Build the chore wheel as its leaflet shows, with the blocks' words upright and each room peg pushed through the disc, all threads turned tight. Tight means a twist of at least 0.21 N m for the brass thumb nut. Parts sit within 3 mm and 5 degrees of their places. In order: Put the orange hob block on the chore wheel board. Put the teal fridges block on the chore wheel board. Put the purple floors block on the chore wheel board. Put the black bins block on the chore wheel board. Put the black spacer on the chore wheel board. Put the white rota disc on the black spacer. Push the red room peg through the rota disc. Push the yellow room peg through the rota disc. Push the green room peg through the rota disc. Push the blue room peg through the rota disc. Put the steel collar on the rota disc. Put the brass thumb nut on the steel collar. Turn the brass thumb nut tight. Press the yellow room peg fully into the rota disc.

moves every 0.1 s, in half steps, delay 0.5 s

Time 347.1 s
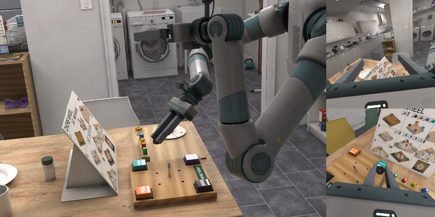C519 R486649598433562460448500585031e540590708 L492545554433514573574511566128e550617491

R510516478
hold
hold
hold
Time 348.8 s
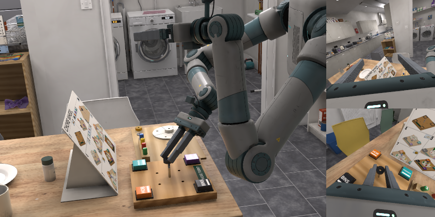C519 R495654572438562453439500580031e534598687 L492545554433514573575511566128e550617491

R505522503
R503536503
R501550502
R502558501
R502556501
R502546501
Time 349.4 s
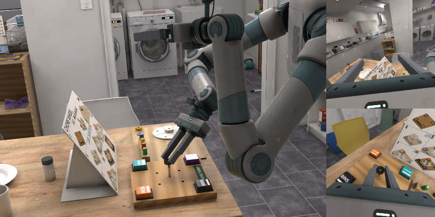C519 R495656572438563453439500580031e535599687 L492545554433514573575511566128e550617491

R502534501
hold
hold
hold
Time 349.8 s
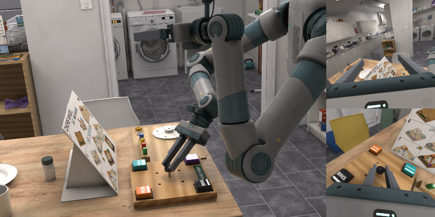C519 R495664572438562453439500580031e537603687 L492545554433514573574511566128e550617491

hold
hold
R502498501500500500510
hold
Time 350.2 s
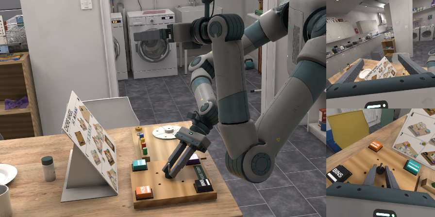C519 R495669572438562453439500580031e539606686 L492545554433514573574511566128e550617491

hold
hold
R506490505
R511474509
R516462518
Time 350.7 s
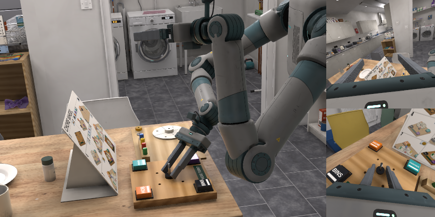C519 R495669572438562453439500580041e539606686 L492545554433514573574511566128e550617491

R517456529
R515462554
R514468585500502500500
R513478617500504500503
R511484640499508498500
R509488654499512498504
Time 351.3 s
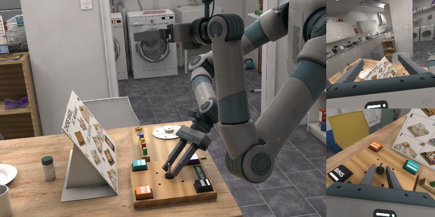C519 R496667573438562453439500579041e539605687 L492545554433514573575511566128e550617491

R508490658499514498500
R506492659502516499503
R506494659502516499500
R506496659502516499503
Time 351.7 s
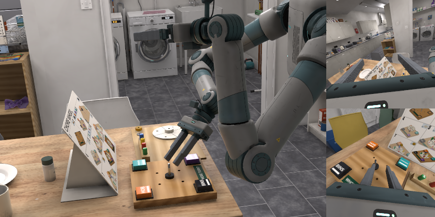C519 R498662584437563453440500580043e540601698 L492545554433514573575511566128e550617491

R505496661502516499500
R504496659502516499500
R505498661501516498500
R504500659499516498500
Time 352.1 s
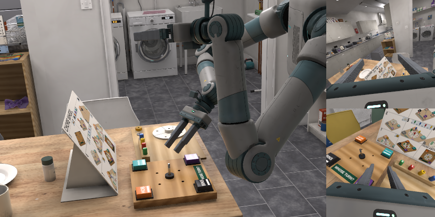C519 R499660608435563458446500584050e550596718 L492545554433514573575511566128e550617491

R504502659499516498500
R503504657502516499500
R502506653502512499500
R501508641
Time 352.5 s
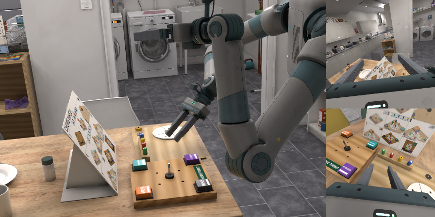C519 R500660632432564464453500588053e563589735 L492545554433514573575511566128e550617491

R498510623500504500500
R497510597
R497512568
R498510542
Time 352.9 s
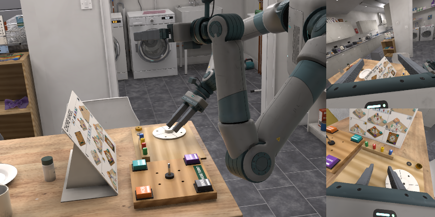C519 R500660657430565470461500592053e579582748 L492545554433514573575511566128e550617491

hold
R500502508
hold
hold
